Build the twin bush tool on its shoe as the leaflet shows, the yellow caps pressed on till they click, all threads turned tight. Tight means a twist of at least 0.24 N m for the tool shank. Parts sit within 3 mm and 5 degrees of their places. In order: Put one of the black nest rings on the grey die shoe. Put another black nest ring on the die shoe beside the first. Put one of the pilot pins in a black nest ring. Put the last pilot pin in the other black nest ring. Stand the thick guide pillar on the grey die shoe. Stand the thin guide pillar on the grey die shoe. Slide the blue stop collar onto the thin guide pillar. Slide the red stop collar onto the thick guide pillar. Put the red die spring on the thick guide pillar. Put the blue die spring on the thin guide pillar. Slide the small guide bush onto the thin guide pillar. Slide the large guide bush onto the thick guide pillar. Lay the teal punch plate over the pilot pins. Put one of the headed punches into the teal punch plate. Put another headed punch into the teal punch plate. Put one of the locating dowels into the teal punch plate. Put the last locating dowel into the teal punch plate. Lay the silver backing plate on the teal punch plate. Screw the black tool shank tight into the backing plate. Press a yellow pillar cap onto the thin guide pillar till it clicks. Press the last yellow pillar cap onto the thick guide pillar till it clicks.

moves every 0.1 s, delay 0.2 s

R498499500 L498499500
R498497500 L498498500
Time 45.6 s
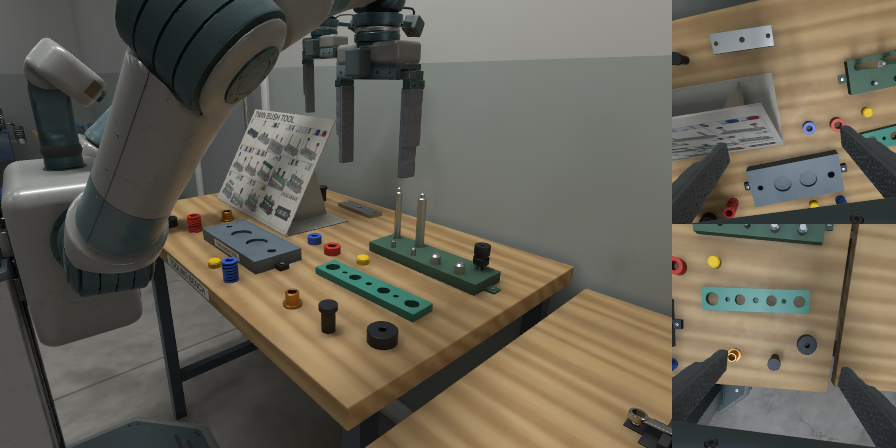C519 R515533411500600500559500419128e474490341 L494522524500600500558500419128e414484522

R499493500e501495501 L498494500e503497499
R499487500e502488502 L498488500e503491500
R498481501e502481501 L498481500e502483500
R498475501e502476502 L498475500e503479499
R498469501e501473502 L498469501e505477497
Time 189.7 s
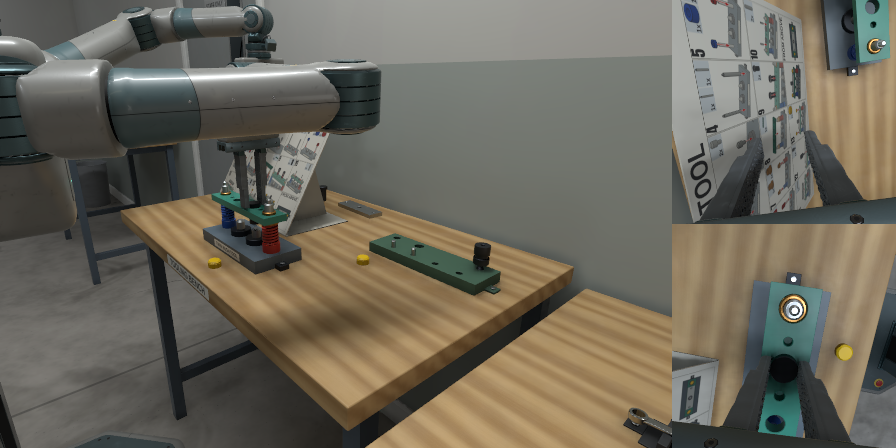C519 R454569483500600500423500436031e504506415 L449532559501600500423500437048e365468573

R500498498 L521462526
R501489498 L521462525
R505479498 L517470520
R519469496 L510481512
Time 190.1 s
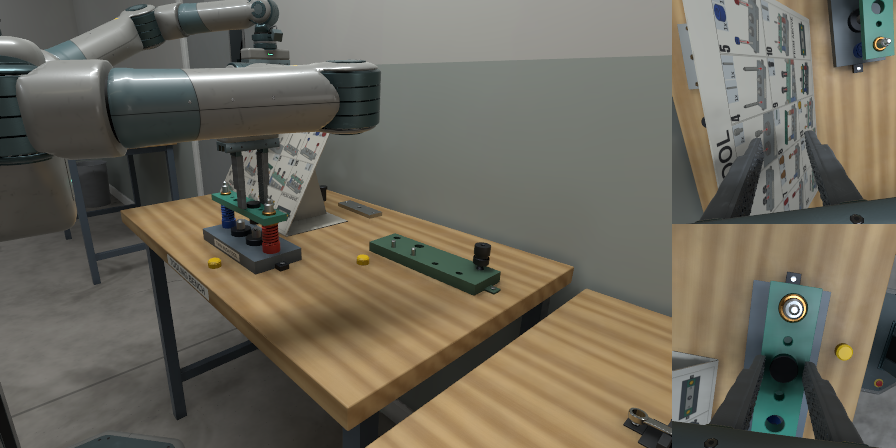C519 R453569483500600500423500436044e504506415 L454524565500600499423500437048e369466570

R535467493500500500482
R551474489
R559485488
R562502487
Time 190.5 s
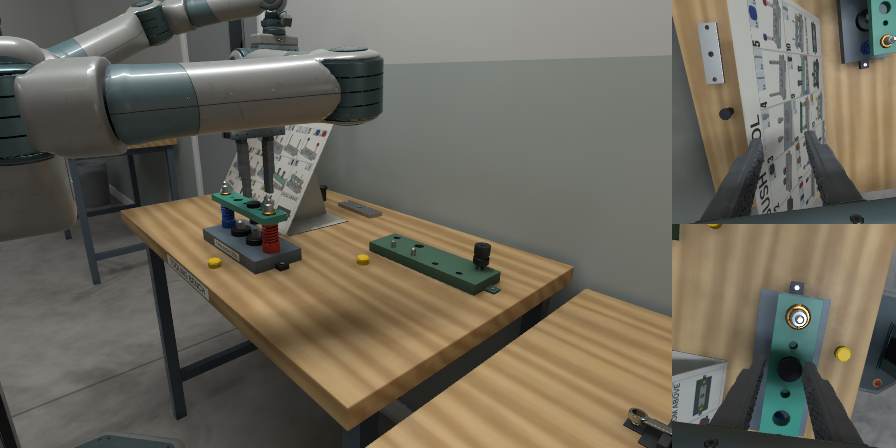C519 R459561482500600500423500436042e504501411 L458517571500600499423500437048e374464567

R562515488
R561524488
R559526488e504516474
R549522490e502510482
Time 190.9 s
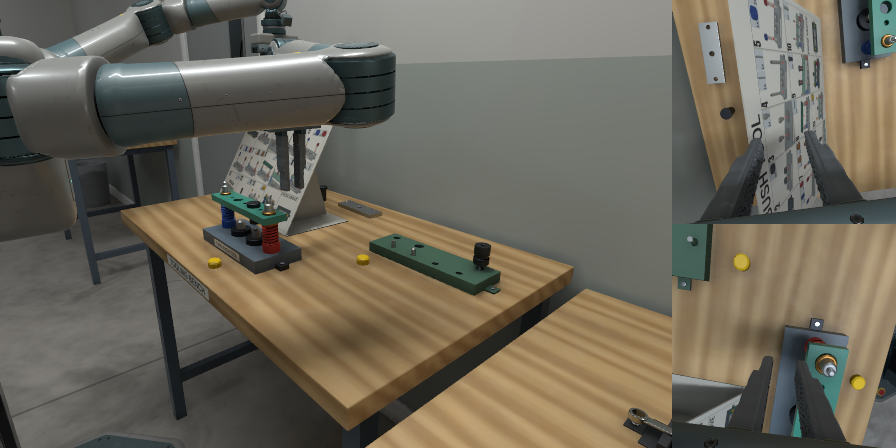C519 R479559479499600500423499436026e507502399 L459517571501600500423500437048e374464567

R537517492e501508487 Le504499498
R521509495
R510502498
R502500499
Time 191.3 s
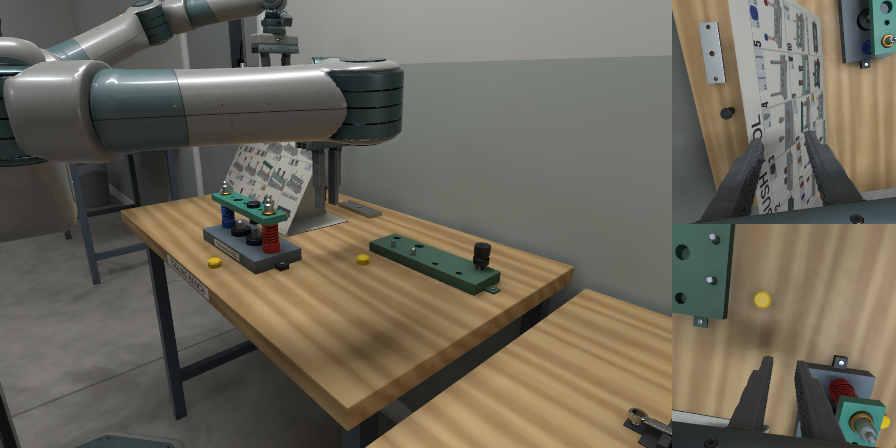C519 R497568475499600500423499436026e508507391 L459517571500600500423500437048e374465567

hold
hold
hold
B503500500
B512501500
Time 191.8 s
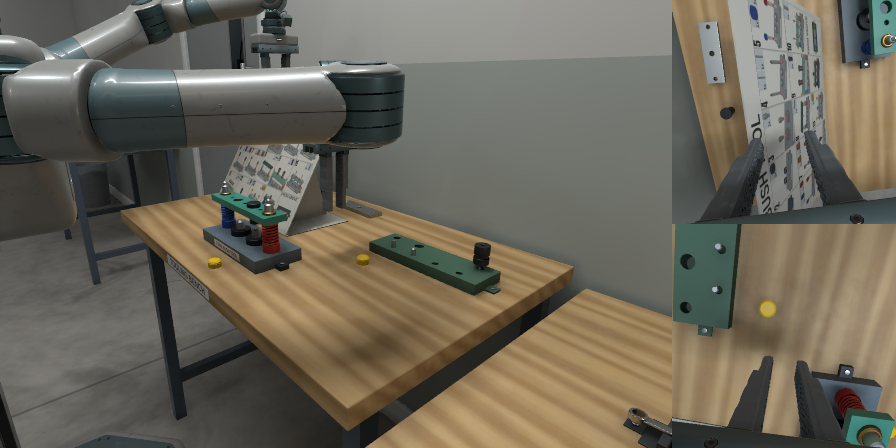C519 R500569475500600500423500436026e508507390 L459517571500600500423500437048e374463567

B524501500
B535502500
B542502500
B543503500
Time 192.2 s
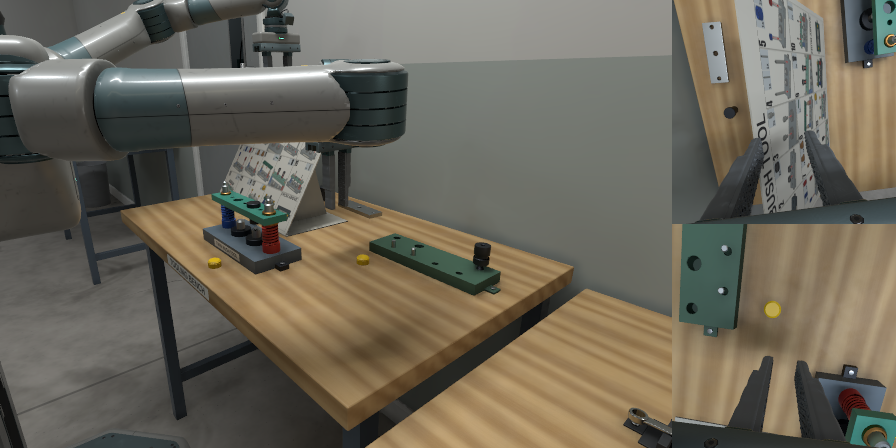C519 R502568477500600500423500436026e512507393 L461516573501600500423501437048e378464569

B537502500
B526502500
B513501500
hold
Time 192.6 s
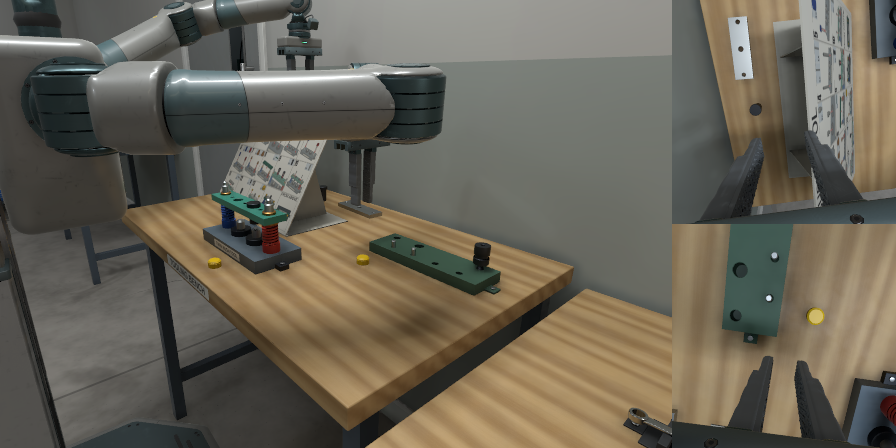C519 R517569489499600500423499436026e524507404 L476518585500600499423500437048e391464580

hold
hold
R501501501
hold
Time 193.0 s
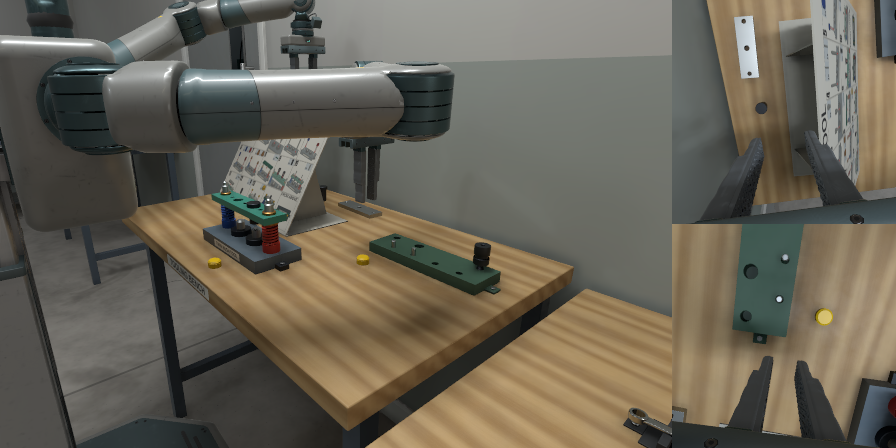C519 R518568490500600500423500436026e527507405 L477516586501600500423500437048e392463582

hold
hold
hold
hold
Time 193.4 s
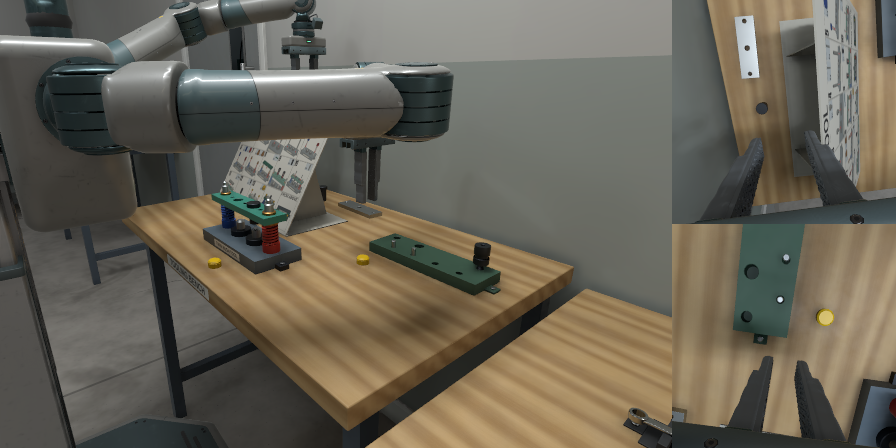C519 R519569490500600500423500436026e527507406 L478517587500600500423500437048e393464582

hold
hold
L501507501
L503517503
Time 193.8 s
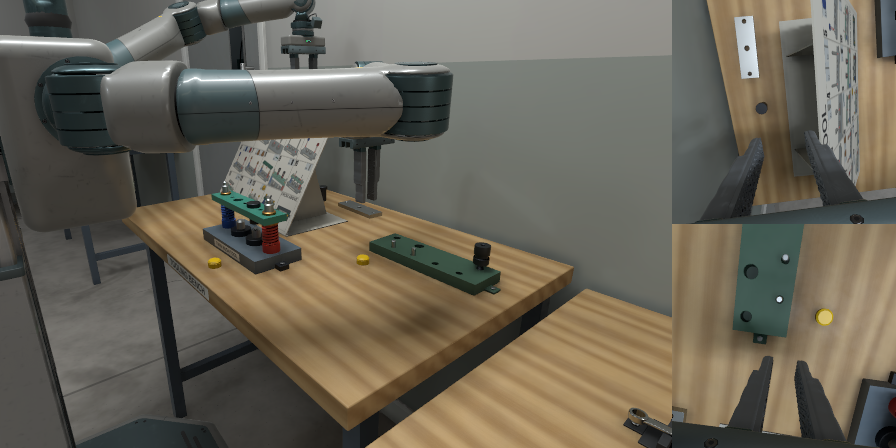C519 R518569490500600500423500436026e527507406 L477517586501600500423500437048e393463582

L507533506
L510546509
L511555510e515529506
L512559510e515530505
